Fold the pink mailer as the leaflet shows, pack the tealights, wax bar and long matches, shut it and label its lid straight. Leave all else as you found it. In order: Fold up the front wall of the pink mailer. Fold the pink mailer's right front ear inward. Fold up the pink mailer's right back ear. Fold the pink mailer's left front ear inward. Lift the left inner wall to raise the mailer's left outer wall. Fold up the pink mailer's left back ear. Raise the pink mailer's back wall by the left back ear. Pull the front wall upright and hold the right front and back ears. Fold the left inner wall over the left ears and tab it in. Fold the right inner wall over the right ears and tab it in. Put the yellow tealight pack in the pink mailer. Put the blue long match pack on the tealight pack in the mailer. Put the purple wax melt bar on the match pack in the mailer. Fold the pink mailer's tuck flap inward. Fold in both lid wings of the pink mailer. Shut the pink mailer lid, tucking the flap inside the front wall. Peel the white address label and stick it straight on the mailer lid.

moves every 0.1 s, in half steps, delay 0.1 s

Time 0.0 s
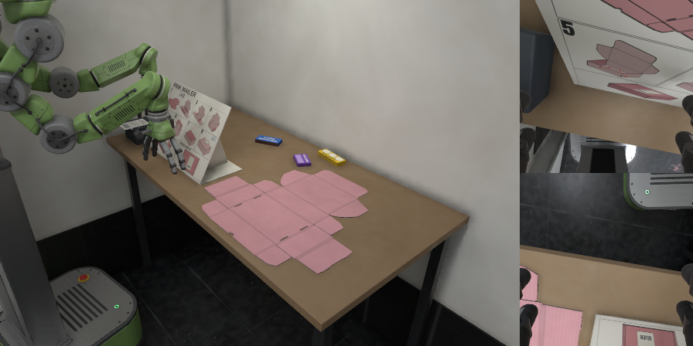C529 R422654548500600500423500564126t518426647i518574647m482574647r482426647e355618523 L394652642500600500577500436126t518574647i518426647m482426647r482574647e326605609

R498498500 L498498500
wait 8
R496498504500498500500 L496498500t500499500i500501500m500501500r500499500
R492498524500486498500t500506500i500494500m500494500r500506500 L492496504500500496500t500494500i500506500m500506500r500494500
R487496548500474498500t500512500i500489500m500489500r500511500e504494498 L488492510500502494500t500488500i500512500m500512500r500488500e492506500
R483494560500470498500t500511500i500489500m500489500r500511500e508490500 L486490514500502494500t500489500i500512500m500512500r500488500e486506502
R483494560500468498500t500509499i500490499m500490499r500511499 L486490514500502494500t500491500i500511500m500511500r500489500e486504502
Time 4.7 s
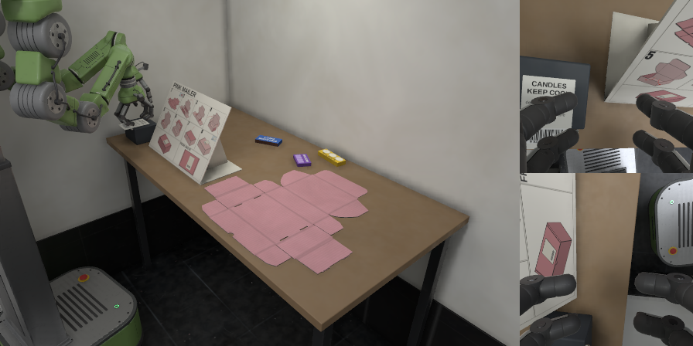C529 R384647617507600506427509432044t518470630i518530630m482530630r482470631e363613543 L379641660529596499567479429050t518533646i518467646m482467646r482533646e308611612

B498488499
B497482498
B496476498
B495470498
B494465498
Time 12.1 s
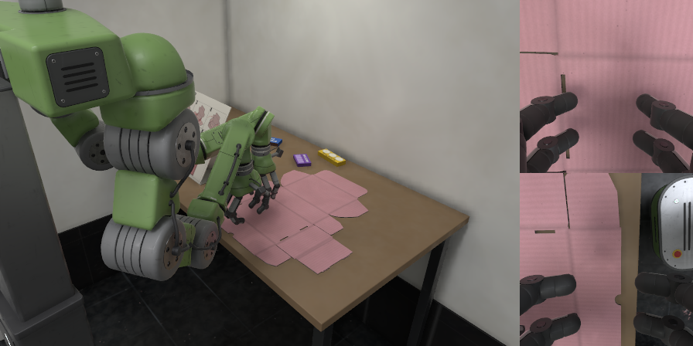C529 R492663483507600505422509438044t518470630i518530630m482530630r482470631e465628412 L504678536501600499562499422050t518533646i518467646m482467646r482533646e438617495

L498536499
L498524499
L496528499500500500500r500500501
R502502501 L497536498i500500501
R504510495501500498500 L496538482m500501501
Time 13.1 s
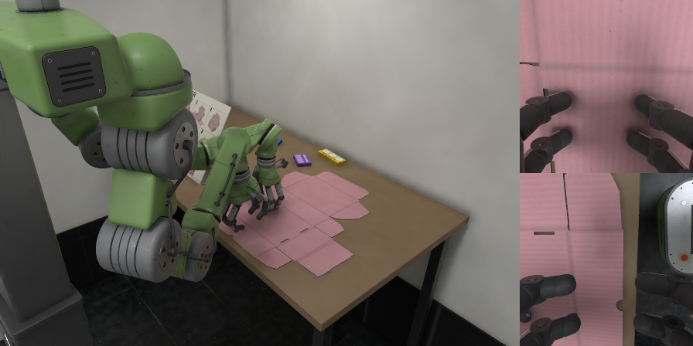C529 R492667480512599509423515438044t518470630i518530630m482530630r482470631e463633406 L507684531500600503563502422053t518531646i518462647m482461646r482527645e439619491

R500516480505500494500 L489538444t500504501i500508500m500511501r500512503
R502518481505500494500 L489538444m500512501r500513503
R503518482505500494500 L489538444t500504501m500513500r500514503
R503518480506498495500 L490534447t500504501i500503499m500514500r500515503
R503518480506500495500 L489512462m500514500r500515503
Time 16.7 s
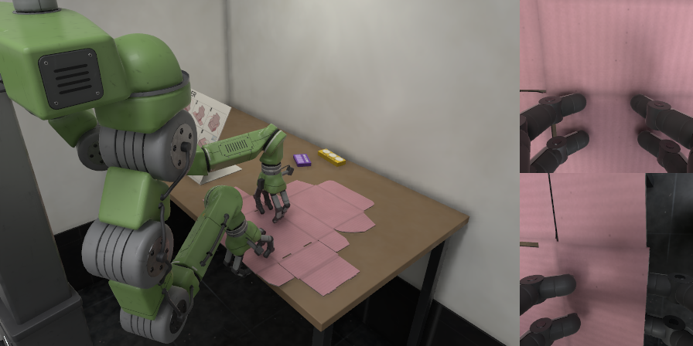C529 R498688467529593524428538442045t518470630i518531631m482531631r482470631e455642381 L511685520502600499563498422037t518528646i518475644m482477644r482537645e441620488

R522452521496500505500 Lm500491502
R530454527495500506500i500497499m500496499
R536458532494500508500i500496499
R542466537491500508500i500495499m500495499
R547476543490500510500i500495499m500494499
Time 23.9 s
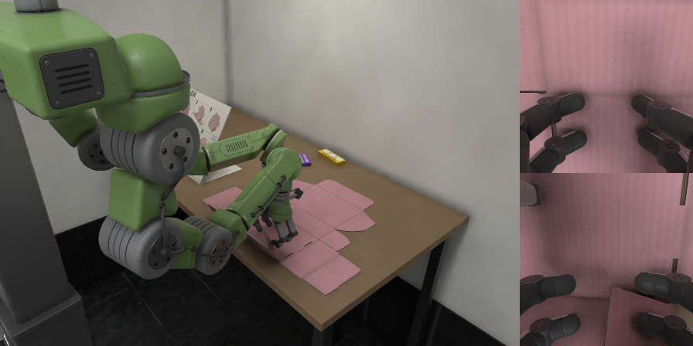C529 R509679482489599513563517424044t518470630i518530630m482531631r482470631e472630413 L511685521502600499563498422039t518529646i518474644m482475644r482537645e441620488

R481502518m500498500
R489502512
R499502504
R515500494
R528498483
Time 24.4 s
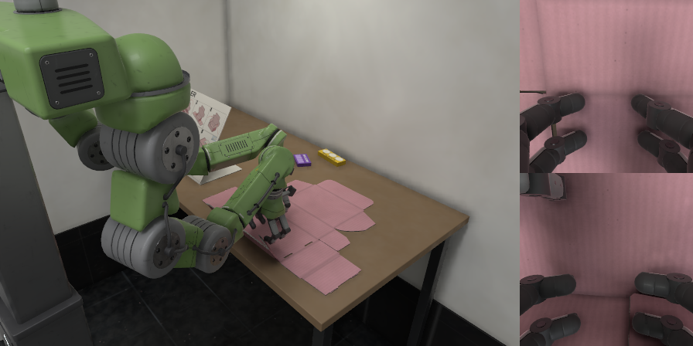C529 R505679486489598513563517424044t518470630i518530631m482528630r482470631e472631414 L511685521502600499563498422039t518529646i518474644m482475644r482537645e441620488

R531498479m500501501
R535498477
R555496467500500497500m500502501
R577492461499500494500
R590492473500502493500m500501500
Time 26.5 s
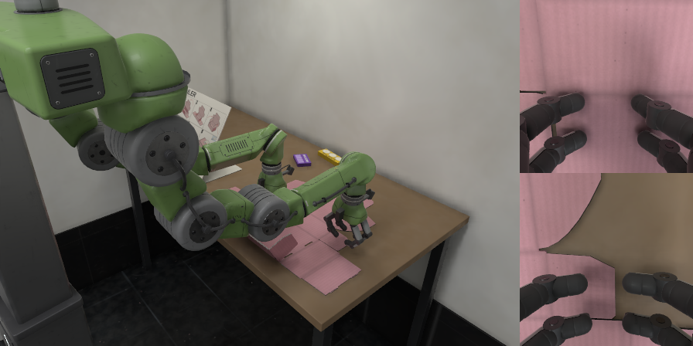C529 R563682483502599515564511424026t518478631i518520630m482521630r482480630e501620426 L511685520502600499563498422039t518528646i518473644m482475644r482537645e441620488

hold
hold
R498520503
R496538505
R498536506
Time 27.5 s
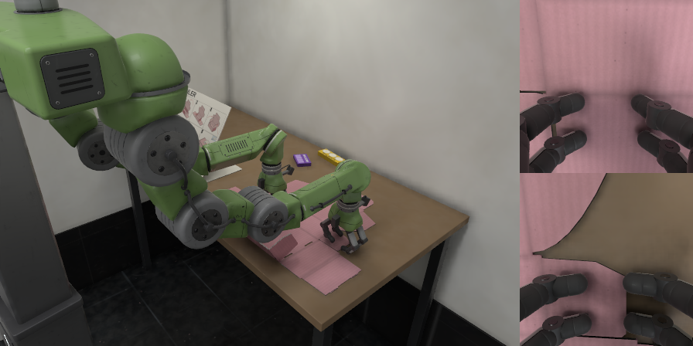C529 R561689485502599515564511424026t518479631i518521631m482523630r482479630e500622427 L511685520502600499563498422039t518528646i518473644m482475644r482537645e441620488

R492502511
R494500508m500494500
R497494508m500492499
R497486508m500491498
R493476510m500489497
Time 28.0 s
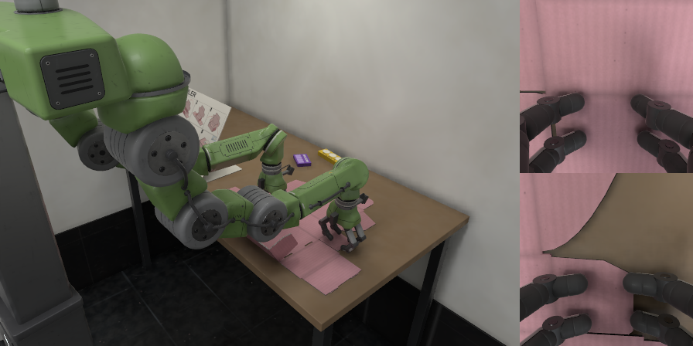C529 R560687486502599515564511424026t518479631i518521631m482527633r482479630e500622428 L511685520502600499563498422039t518528646i518473644m482474644r482537645e441620488

R490470513m500488496
R487464518m500486496
R482460524m500485495
R475460534m500484494
R467468540m500483493
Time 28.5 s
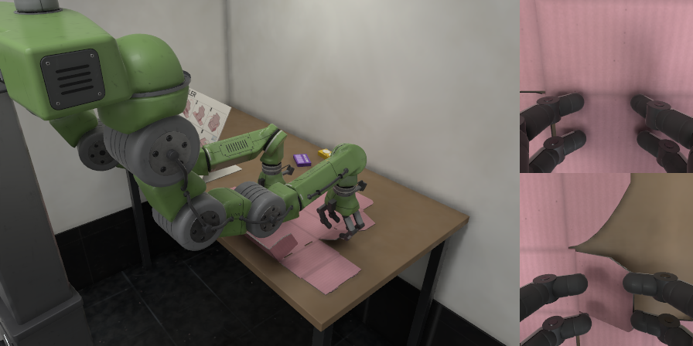C529 R558677489502599515564510424026t518479631i518521631m482527632r482479630e499620429 L511685521502600499563498422039t518528646i518473645m482474644r482537645e441620488

R459480547m500483494
R457496550
R461508548502502504500m500496501
R465518543505502506500m500502504
R466526542505500504500m500505505
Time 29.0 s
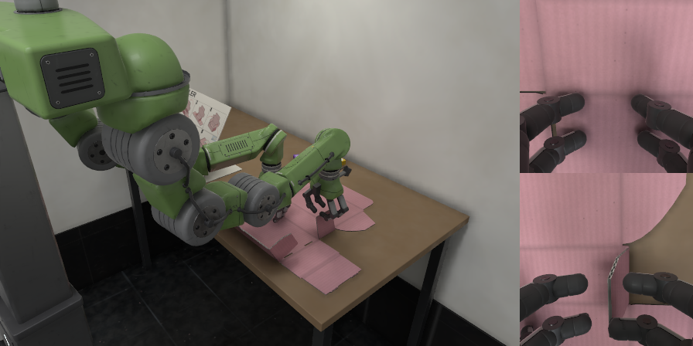C529 R548673501500599516563512424026t518479631i518521631m482509624r482479630e496618434 L511685521502600499563498422039t518528646i518473644m482474644r482537645e441620488

R467536540m500508506
R472538537m500509505
R477538530m500508504
R486534522m500507502
R492530514m500506501
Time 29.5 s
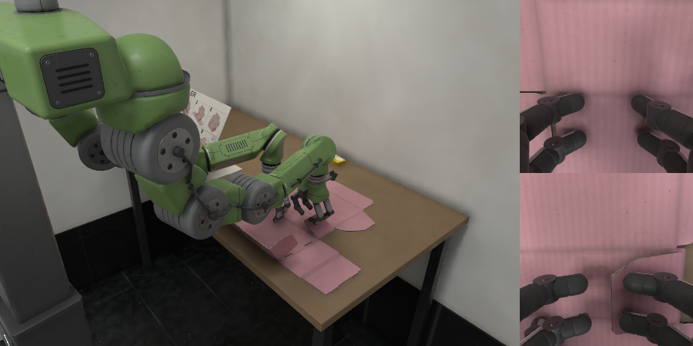C529 R540682510499599517563514424026t518479631i518521631m482519631r482479630e494619438 L511685521502600499563498422039t518528646i518473644m482474644r482537645e441620488

R496518509
R499506502
R506486492m500502500
R515468484m500501500
R524460475
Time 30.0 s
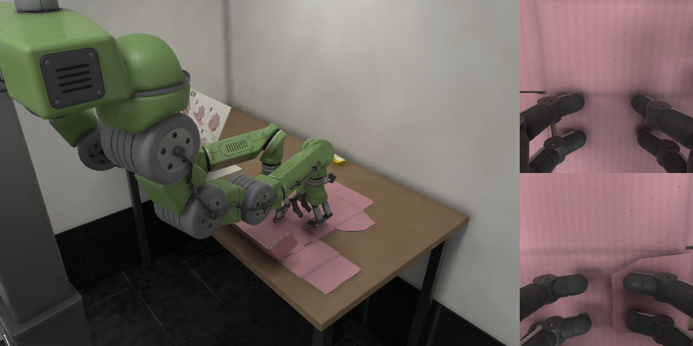C529 R540683510500598518563514424026t518479631i518521631m482523631r482479630e494620439 L511685521502600499563498422039t518528646i518473644m482474644r482537645e441620488

R529466469m500499500
R530472467
R529482469m500498499
R519490482
hold
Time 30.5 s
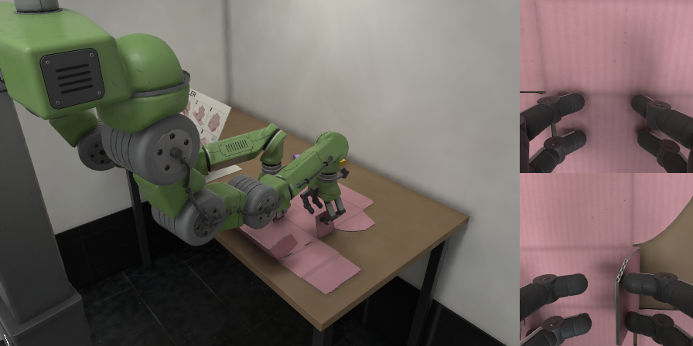C529 R548675501500598518563514424026t518479631i518521631m482522631r482479630e496619434 L511685521502600499563498422039t518528646i518473644m482474644r482537645e441620488

R499502502
Rm500499500
hold
hold
hold
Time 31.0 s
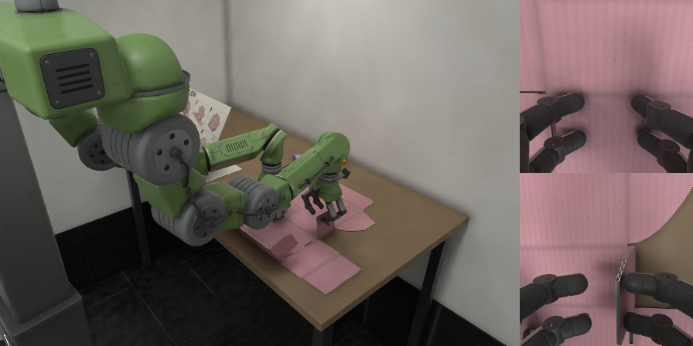C529 R548675501500598518563514424026t518479631i518521631m482521631r482479630e496619434 L511685521502600499563498422039t518528646i518473644m482474644r482537645e441620488

R501472488t500498500i500503500m500503500r500497500 L486506499
R496448472497500500500t500492500i500509500m500508500r500491500 L486476499
R467466460493500500500t500488503i500514504m500514504r500486504 L483440500504500505500t500502500
R437500455490500500500t500486508i500513509m500513509r500483511 L476414499504500505500t500501500i500498501m500498501
R419518461488500499500t500483515i500518515m500518515r500482515 L447428497502500507500
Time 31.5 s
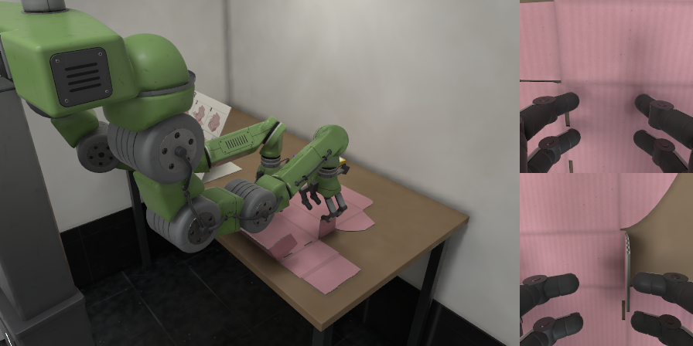C529 R544669495500599514563512423045t518469633i518530633m482531633r482470633e493619430 L509677521499600500563501422048t518532647i518468646m482468646r482534647e439619487

R415522473487500500500t500485512i500514511m500514511r500486511 L419450501t500501500
R414524488487498500500i500510507m500510507r500492506 L406466504501500506500
R417524497487498500500t500496502 L404472508500498507500
R422530497487500500500 L404474505500498507500
R430534493490500500500 L403476502501500508500
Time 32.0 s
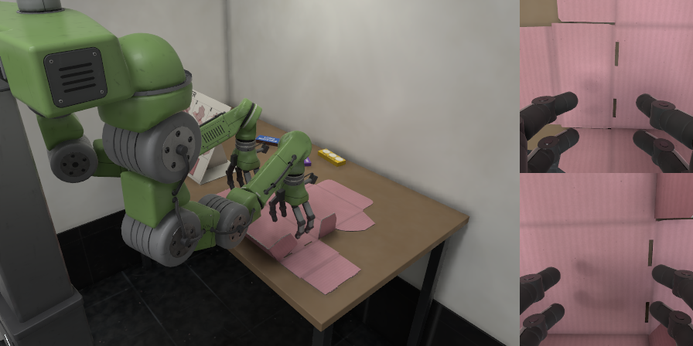C529 R521675490500600504564503423080t518452647i518548646m482548647r482452647e480625424 L486665522495600501564504423050t518533647i518467647m482467647r482533647e426619484

R456538492 L402480501501500508500
R484542495 L401488498500500507500
R497536498 L401496498500498507500
R500528500 L401500498500498507500
R500524500 L401502498501500508500
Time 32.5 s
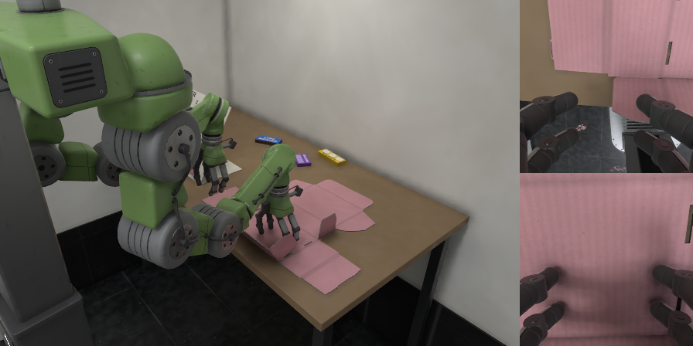C529 R514685489500600500564500423080t518452647i518548647m482549647r482452647e475629422 L460661523490600502564508423050t518533647i518467647m482467647r482533647e408618477

R500530497 L408502496
R501532496e498512496 L444502498e467486477
R501532496499500502500m500497501r500498501 L483502500499500504500e490486493
hold
Ri500497501m500496501
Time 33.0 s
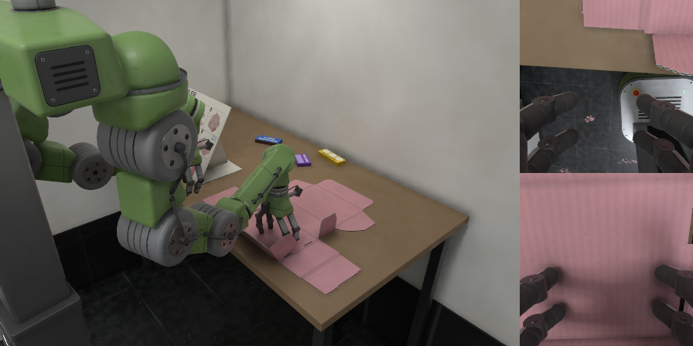C529 R514685489501600500564500423082t518452647i518550646m482550646r482454646e476629423 L444661522487599503563510423050t518533647i518467647m482467647r482533647e397616470

Rr500497502 L503502502
Ri500496501m500495501
Lt500502500i500498500m500498500r500502500
Rm500494502r500496502 Lt500512503i500488503m500488503r500511503
Ri500495501 Lt500526503i500473503m500473503r500526503
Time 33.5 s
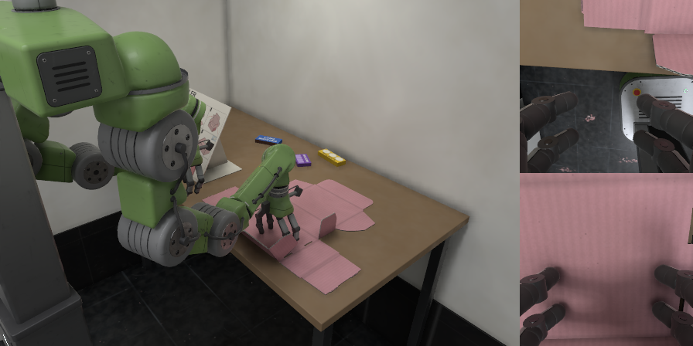C529 R514685489500600500564500423082t518452647i518550646m482550646r482453646e476629423 L444661522487599503563511423052t518534647i518466647m482466647r482534647e397616470

Rm500494502 Lt500531501i500466500m500466500r500534500
Ri500495501m500493502r500496502 Lt500528497i500470497m500470497r500530497
hold
Ri500495501r500496502 Lt500509498m500492498
Rr500495502
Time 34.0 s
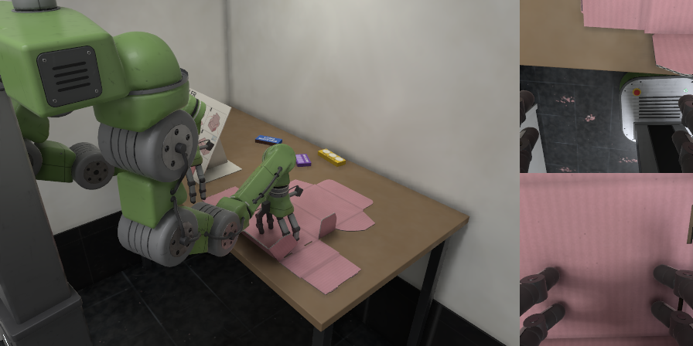C529 R514685489500600500564500423081t518452647i518549647m482549647r482453646e476629423 L444661522487599503563511423126t518572647i518427647m482427647r482573647e397616470

Rm500493501
Ri500495501
Rm500493501 L504516501498498499500t500493500i500505500m500505500r500495500
Ri500495501m500492501 L505542496497498498500t500487500i500511500m500511500r500489500
Rr500495501 L505560496i500511500m500511500r500488500
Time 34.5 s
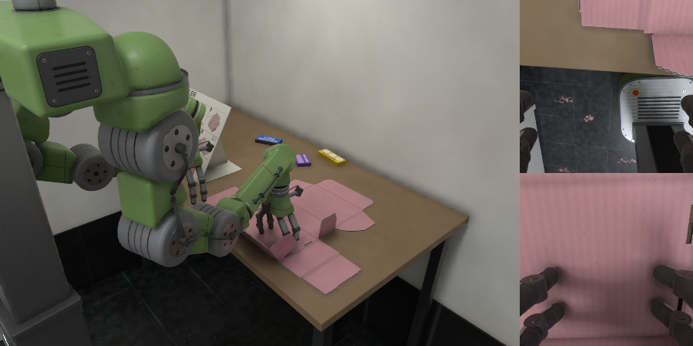C529 R514685489500600500564500423080t518452647i518548647m482549647r482452647e476629423 L444664521487599502564510424126t518571647i518429647m482429647r482571647e397617470

L507562498498500499500t500491499i500510499m500510499r500489499e495528496
L516548509499500494500t500494499i500510499m500510499r500489499e498520499
Re494506491 L531526526505502486500t500495500i500511500m500511500r500489500e502522504
Rm500492501r500495501 L547508538508502486500t500495500i500512500m500512500r500488500e515514514
L556504542504500491500t500494500i500512498m500512498r500487496e534502531
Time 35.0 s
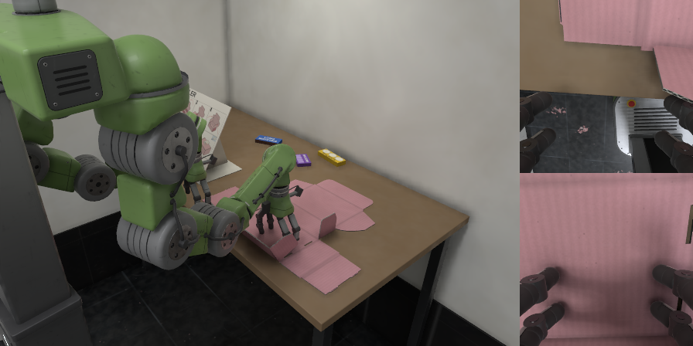C529 R514685489500600500564500423080t518452647i518548647m482549647r482452647e476629423 L449675524494600504564507423095t518557647i518447647m482447647r482552646e397624470

Re495512494 L563504540t500492500i500512495m500512495r500488493e547500541
Ri500495500r500495501 L566502535498500499500t500491500i500512489m500512488r500487487
Rm500492501 L567502521498500499500t500491499i500513486m500513486r500489488
L568502503500500497500t500491495r500496493
L560504483498500496500t500491491i500503494m500503494r500497496
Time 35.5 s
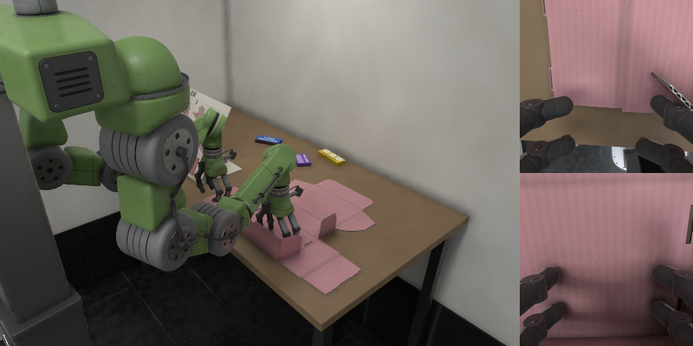C529 R514685489500600500564500423080t518452647i518548647m482549647r482452647e476628423 L466675531497600503564505423061t518544646i518467634m482467634r482532633e409624480

Rm500491501 L551504466t500491488i500501498m500501498r500498498
L539504452498500499500t500490492i500502499m500502499r500497498
L529504442497500498500t500492499i500512496m500511496r500490496
L521506438t500488499i500520492m500520492r500485493
L514504445498500499500t500488496i500520491m500520491r500482492
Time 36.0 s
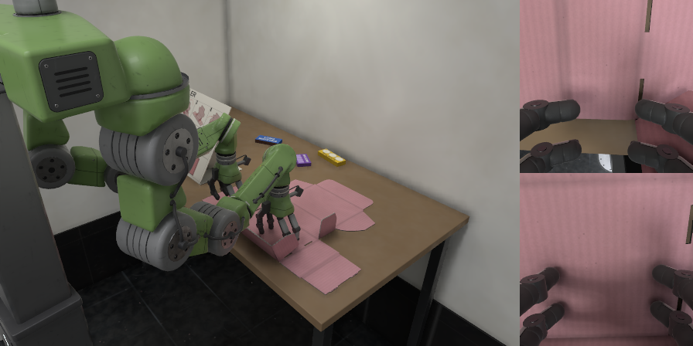C529 R514685489500600500564500423080t518452647i518548646m482548647r482452647e476628423 L477676519499600502564502423038t518529636i518475629m482475629r482524628e413624479

Rr500495501 L507506458496500499500t500505496i500491503m500491503r500510503
R497532498 L504508478t500508498r500520508
L501510508495500496500t500508499r500525509
L499514542494500495500m500493502r500518504
Ri500496501 L494516561494500495500t500501500r500511501
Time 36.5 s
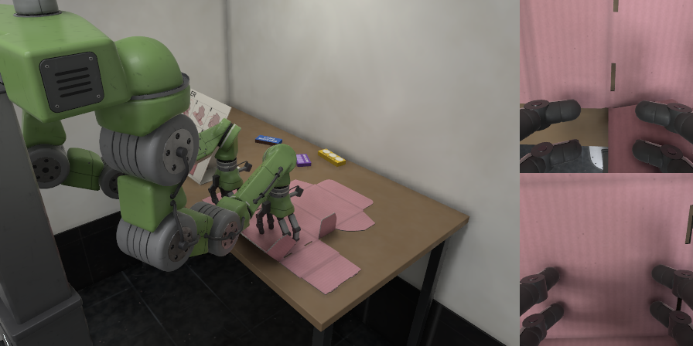C529 R514685489500600500564500423079t518452647i518547646m482548646r482452647e476628423 L478677513501600499564498423042t518530631i518471630m482471630r482533632e411626476

L489514564494500495500r500505499
L485514559495500496500t500500499r500500499
L488512559498500496500r500495499
Ri500496501 L482512564497500498500r500492499
Rr500495500 L468508576r500492499
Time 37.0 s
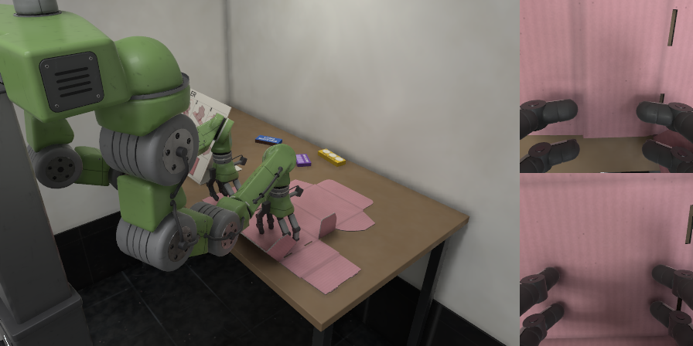C529 R514685489500600500564500423080t518452647i518548647m482548647r482452647e476628423 L474681529505600494564492423044t518530630i518470630m482470630r482537632e413626483

L455506583r500494499
Ri500497501 L450506583
L462504564
Rr500495501 L484502531
L500502507
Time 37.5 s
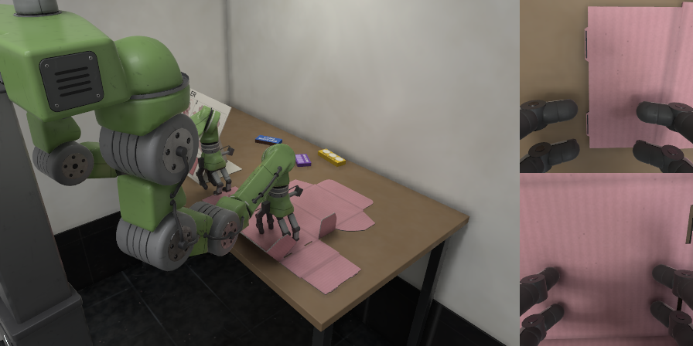C529 R514685489501600500564499423080t518452647i518548647m482549647r482452646e476628423 L463682548506600493564491423044t518530630i518470630m482470630r482530630e412624492

Rm500490500
Ri500496500
Rr500495502
hold
L504504505
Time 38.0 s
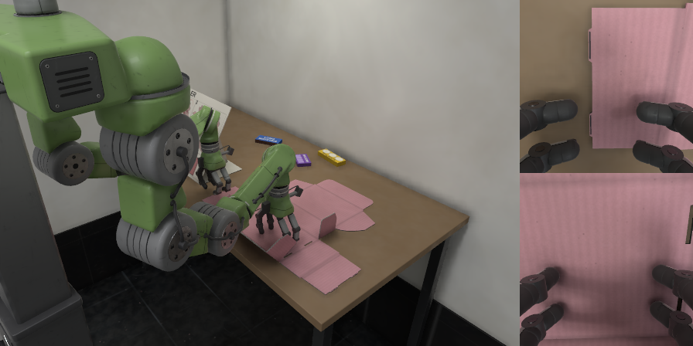C529 R514685489501600500564500423080t518452647i518548646m482548646r482452646e476628423 L463682548505600493564491423044t518530630i518470630m482470630r482530630e412624493

Ri500497501 L505506506
hold
hold
L502506501
Rm500491501 L503522502
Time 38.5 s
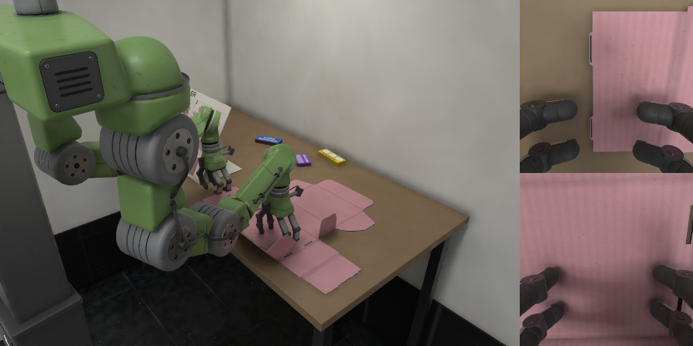C529 R514685489500600500564500423080t518452647i518548646m482548646r482452646e476628423 L464682549505600493564491423044t518530630i518470630m482470630r482530630e413624493

L503540502
L504538501
L506524499
Rm500490501 L509512494
L511506488
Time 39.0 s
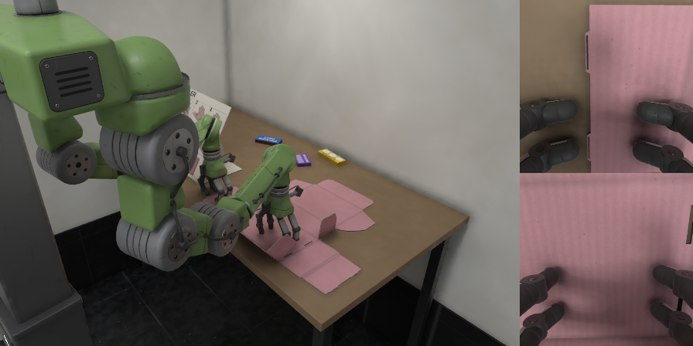C529 R514685489500600500564500423080t518452647i518548646m482548646r482452647e476628423 L464689548505600493564491423044t518530630i518470630m482470630r482530630e413626493

L511506488
L510506490i500500501
L508502493m500500501
L506500495
L506492495495498496500m500503500
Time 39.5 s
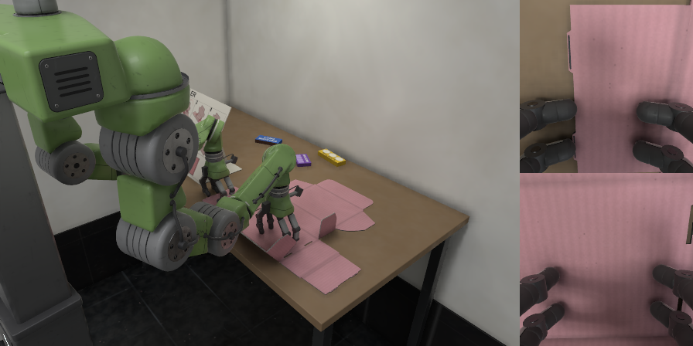C529 R514685489500600500564500423080t518452647i518548647m482548646r482452647e476628423 L466689546505600494563492423045t518530630i518469631m482467631r482530630e413626492

Rr500494501 L506482495492498494500m500505500
L506474495489500492500m500506499
L509468492487500490500i500503499m500508499
Rm500490501 L513464490486500489500m500509498
L516464485484500488500m500511497
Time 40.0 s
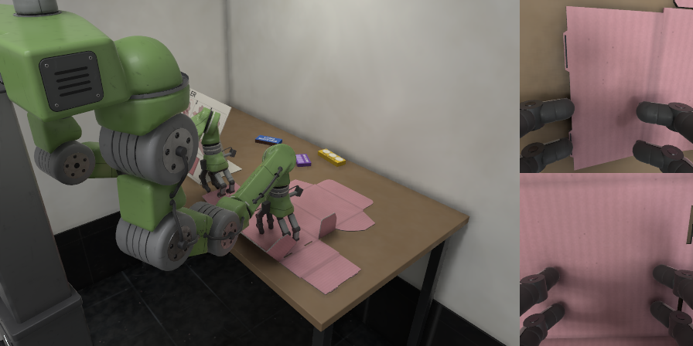C529 R514685489500600500564500423081t518452647i518548647m482549646r482453647e476628423 L467682545512598486563482424045t518530630i518469631m482463633r482530630e413624493

Ri500496501 L518466483484500488500m500513496
Rm500489501r500493501 L519468482484500488500i500499500m500515496
L520474480486500489500i500499500m500517496
L515484484489500492500m500517497
L493510502497500500500m500515498
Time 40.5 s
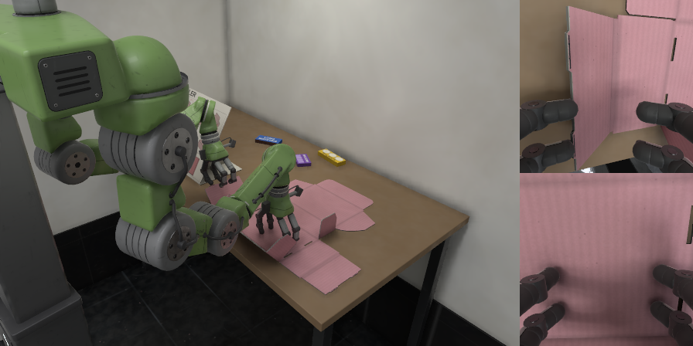C529 R514685489500600500564500423081t518452647i518548647m482549647r482453647e476628423 L470672541522594475560467427044t518530630i518470631m482469628r482530630e412621495

L470534523507498508500m500509500
Rm500489501r500493501 L460552527512498511500m500504501
L461558525513500510500m500494503
L478556516510500507500m500491503
Rm500490501 L495544506506500505500m500491502
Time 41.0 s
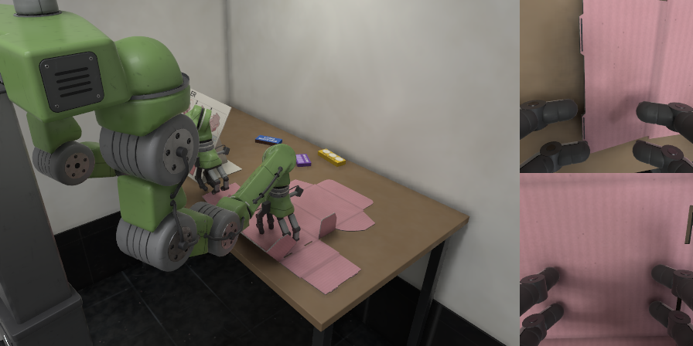C529 R514685489500600500564500423079t518452647i518547647m482547647r482451647e476628423 L462683546515597482562477425044t518530630i518470631m482478629r482530630e410624494

Rr500494501 L507528498
L512514491
L520506480
L527502470498500499500
Rm500490501 L520500480497500498500
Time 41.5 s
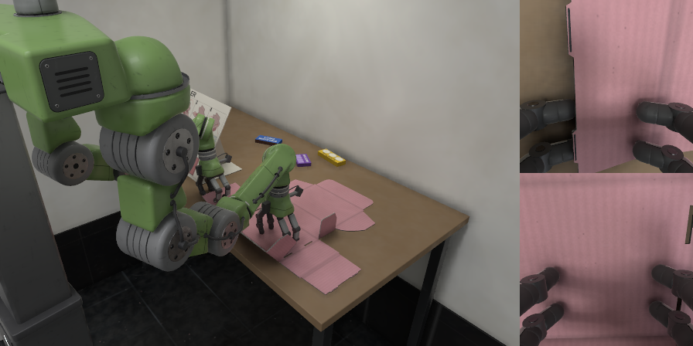C529 R514685489500600500564500423080t518452647i518547647m482548647r482452647e476628423 L465688543514598484562479425044t518530630i518470631m482471630r482530630e410627492

Ri500498500 L508502493
Rm500491501
Rr500494501
hold
hold
L505496496496500499500
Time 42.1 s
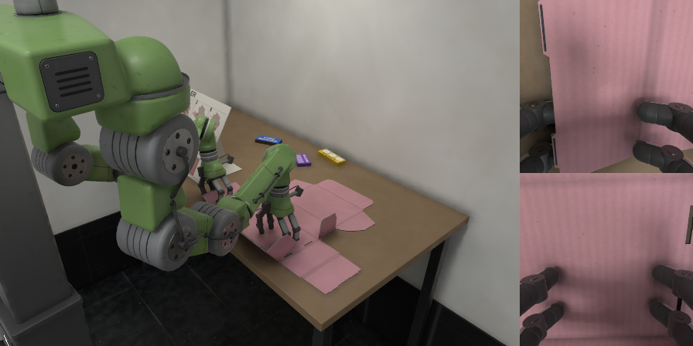C529 R514685489500600500564500423080t518452647i518548647m482548647r482452647e476628423 L466687541515597483562477425044t518530630i518470631m482470630r482530630e410627491

L509488492494500495500
L512470491490500493500
L514452488487500490500
L518442483487500490500
L521438478487500490500
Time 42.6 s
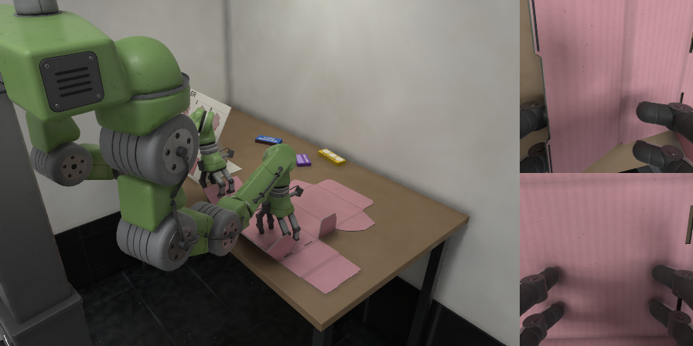C529 R514685489500600500564500423080t518452647i518548647m482548647r482452647e476628423 L469679537521595475561468427044t518530630i518470631m482470630r482530630e410625492

Ri500498500m500491501 L529434472490500493500
L536432462492500494500i500501500
L549436449492500497500
L556442439494500498500t500496500r500497500
L551462443t500492500i500500499r500492500
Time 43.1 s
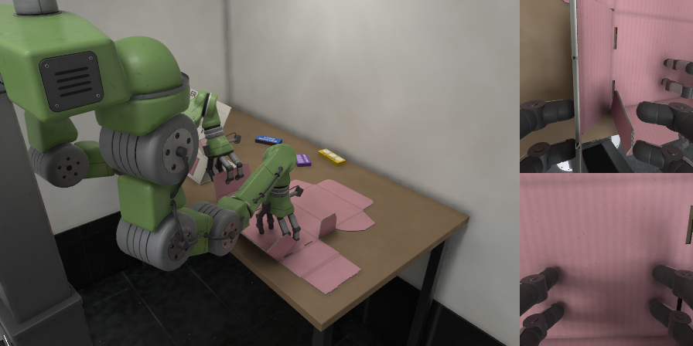C529 R514685489500600500564500423080t518452647i518548646m482548647r482452647e476628423 L478660526527591469559459430045t518530630i518469631m482470631r482530630e412620490

Ri500499501 L542482454t500496501i500501500r500497500
L539490459t500499499i500506498m500506498r500496498
Rm500492501 L541494459
L549506449498500499500t500499499i500507499m500507499r500497499
L553520440i500505499
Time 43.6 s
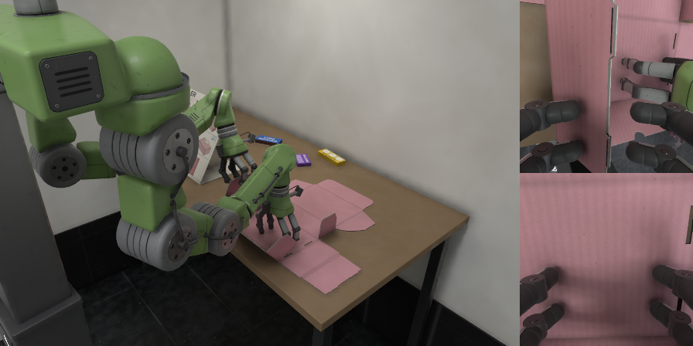C529 R514685489500600500564500423080t518452647i518548647m482548647r482452647e476628423 L490655513527591468558459430036t518525630i518474629m482474629r482524629e416620486

L542532454t500498500m500503500r500498500
Ri500499500 L525538476t500497500i500503500m500503500r500497500
Rr500494500 L510538493t500496499i500504499m500504499r500496499
L502536501t500496499i500505500m500504500r500493498
L499528504t500496499m500503500r500492497
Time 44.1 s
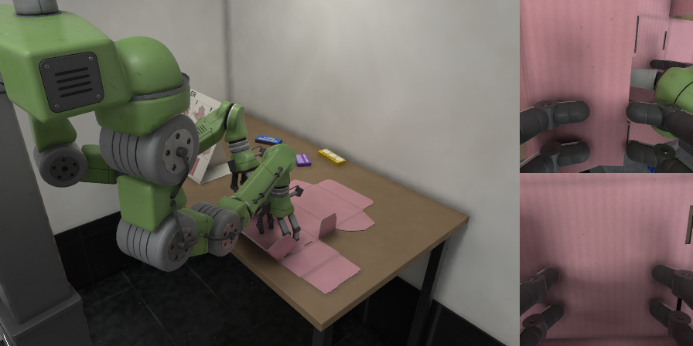C529 R514685489500600500564500423079t518452647i518547646m482548646r482451646e476628423 L497663503527591468558458430026t518522630i518480628m482480628r482524630e419624483

L497516508t500495498m500502501r500491496
Rr500495501 L490484517t500493497r500489495
Ri500500501m500493501 L480452530t500492496i500502501m500503501r500487494
Rr500496501 L470444550502498497500t500494498i500505499m500506499r500490496
Ri500500501 L461454571509496494500t500498500i500504499m500504499r500496500
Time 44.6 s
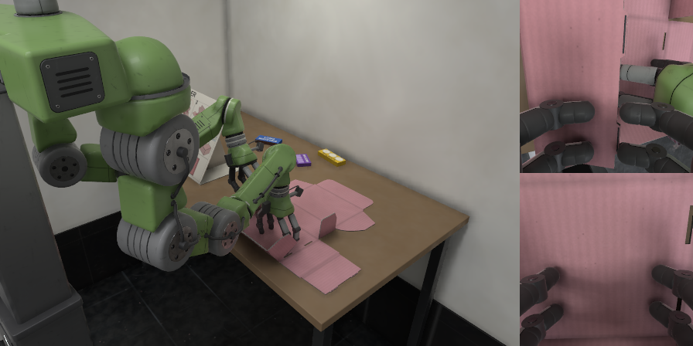C529 R514685489500600500564500423080t518452647i518548646m482548646r482452646e476628423 L494657507528591468558458430017t518516628i518484628m482483628r482515627e418623484

L457476587513494492500t500504503i500497503m500497503r500505505
L457496590513494492500m500494504r500507505
Ri500500501r500495502 L474504561508496496500i500495503r500505503
Lt500501501m500498501
L502502504
